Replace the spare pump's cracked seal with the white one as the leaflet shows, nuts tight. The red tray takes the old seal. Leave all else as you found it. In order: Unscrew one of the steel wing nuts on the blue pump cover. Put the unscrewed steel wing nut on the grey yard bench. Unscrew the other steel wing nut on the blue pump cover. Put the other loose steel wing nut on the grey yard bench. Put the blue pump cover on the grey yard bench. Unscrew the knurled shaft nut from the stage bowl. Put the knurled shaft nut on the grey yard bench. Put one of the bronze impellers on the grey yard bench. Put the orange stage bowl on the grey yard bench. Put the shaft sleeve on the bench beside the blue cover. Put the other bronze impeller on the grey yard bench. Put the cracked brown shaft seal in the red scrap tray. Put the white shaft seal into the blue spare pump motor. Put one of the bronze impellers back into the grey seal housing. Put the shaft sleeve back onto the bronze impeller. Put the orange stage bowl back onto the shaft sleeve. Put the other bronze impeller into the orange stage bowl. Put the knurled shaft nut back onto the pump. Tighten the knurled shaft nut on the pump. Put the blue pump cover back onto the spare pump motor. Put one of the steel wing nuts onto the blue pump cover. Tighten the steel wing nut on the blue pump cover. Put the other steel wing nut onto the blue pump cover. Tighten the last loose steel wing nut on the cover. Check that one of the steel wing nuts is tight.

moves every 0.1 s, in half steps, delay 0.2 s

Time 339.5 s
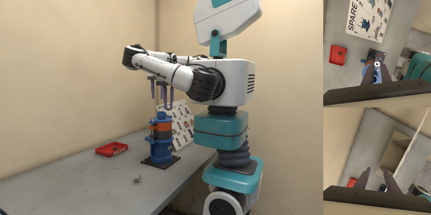C509 R495539601500600500596500472050e569480588 L513545526499600500599501487019e475482461

hold
L500508500
L502516499
L502520499
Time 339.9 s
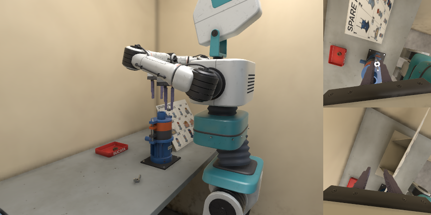C509 R495539601500600500596500472050e569480588 L513546526500600500599500487019e475482461

L500520500
L500518500
L499516498
L499510498
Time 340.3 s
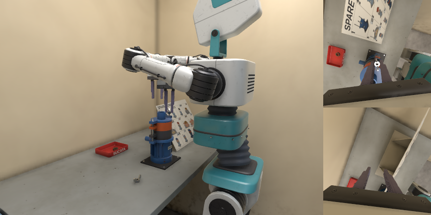C509 R495539601500600500596500472050e569480588 L513551526500600501599500487019e474484461

L497504500498508501500
L497502500498544501500
L497502500500584500500
L497502500500604500500
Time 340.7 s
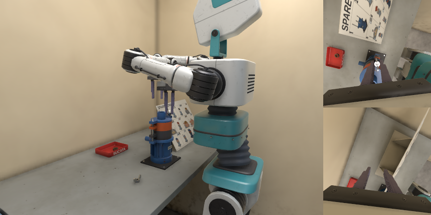C509 R495539601500600500596500472050e569480588 L513551526500600500594500465019e474485462

L497502500498600501500
L497502500498562501500
L497500500500522500500
hold
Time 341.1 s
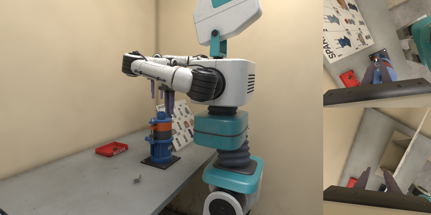C509 R495539601500600500596500472050e569480588 L513551526500600500561500421019e474489462

hold
L497502500500500500520
hold
hold
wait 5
